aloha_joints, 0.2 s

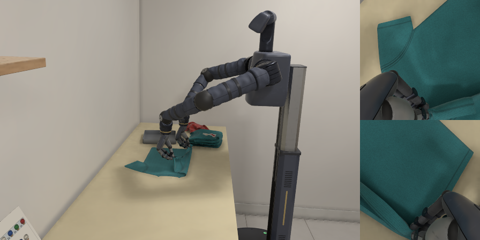R joints 74 35 -121 85 76 -49 63, 447 -194 37, -58 3 -81, 81 -4 -58, 0, tips 14 39 125, 22 51 126, 5 51 125, -13 48 121, -28 49 110. L joints 69 20 -102 66 78 -64 48, 524 105 75, -59 3 -81, -81 4 59, 0, tips 15 -40 126, 21 -52 126, 3 -50 126, -13 -47 122, -28 -49 110. Torso joints 849. Base. Camera 391 1872 726, 5 -97 -24, -100 -6 3
[1.198, 0.357, -1.775, 1.156, 1.353, -1.119, 0.836, 0.00, 0.015, -0.040, 0.126, 0.021, -0.052, 0.126, 0.003, -0.050, 0.126, -0.013, -0.047, 0.122, -0.028, -0.049, 0.110, 1.290, 0.603, -2.114, 1.478, 1.318, -0.857, 1.093, 0.00, 0.014, 0.039, 0.125, 0.022, 0.051, 0.126, 0.005, 0.051, 0.125, -0.013, 0.048, 0.121, -0.028, 0.049, 0.110, 0.849, 0.000, 0.000, 0.000]

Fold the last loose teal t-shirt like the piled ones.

[1.165, 0.289, -1.753, 0.993, 1.403, -1.128, 0.727, 0.01, 0.019, -0.074, 0.110, 0.019, -0.033, 0.118, 0.005, -0.041, 0.121, -0.013, -0.047, 0.122, -0.028, -0.049, 0.110, 1.276, 0.584, -2.100, 1.424, 1.386, -0.875, 1.023, 0.00, 0.018, 0.072, 0.109, 0.019, 0.033, 0.118, 0.005, 0.044, 0.121, -0.013, 0.048, 0.122, -0.027, 0.049, 0.110, 0.849, 0.000, 0.000, 0.000]
